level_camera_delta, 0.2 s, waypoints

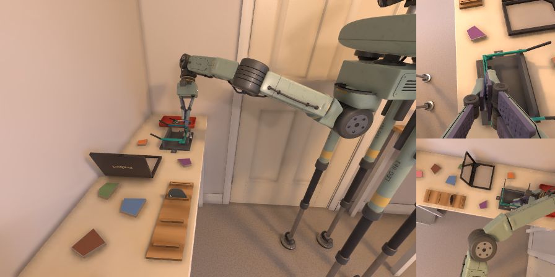R -86 320 769, -2 83 -56, -98 9 16, 1. Base. Camera 440, 2 48 87, 100 -3 0

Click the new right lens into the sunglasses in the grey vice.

R499502525496488501499 B500500500
